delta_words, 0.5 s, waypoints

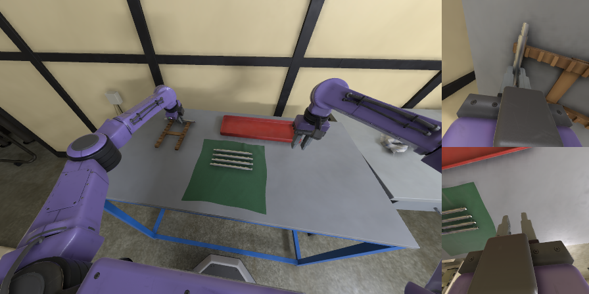R 300 417 386, 0 100 0, 99 0 -15, 26. L -227 504 656, 3 91 41, -15 41 -90, 13. Base. Head 8 48. Camera 528, 0 74 67, 100 0 0

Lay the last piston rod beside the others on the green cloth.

R left 1 L right 3 up 20 near 2 tipaway 0 close 7 B500500500 E500500
